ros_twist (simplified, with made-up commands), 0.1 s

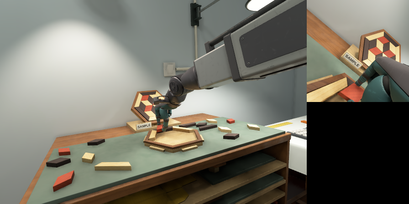R 741 -63 892, 21 -4 -98, 96 -20 21, 12, tips 15 22 122, 15 66 123, 7 33 70, -8 28 65, -17 31 56. Base. Camera 223 323 1077, 82 -56 -13, -57 -82 -6

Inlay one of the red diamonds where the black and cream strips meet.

twist: {linear: {x: -0.003, y: 0.002, z: -0.051}, angular: {x: 0.00, y: 0.00, z: 0.00}}
gripper: {position: 0.000}
thumb: {thumb_x: 0.000, thumb_y: 0.000, thumb_z: 0.000}
index: {index_x: 0.000, index_y: 0.000, index_z: 0.000}
middle: {middle_x: 0.000, middle_y: 0.000, middle_z: 0.000}
ring: {ring_x: 0.000, ring_y: 0.000, ring_z: 0.000}
little: {little_x: 0.000, little_y: 0.000, little_z: 0.000}
cmd_vel: {linear: {x: 0.000, y: 0.000}, angular: {z: 0.00}}
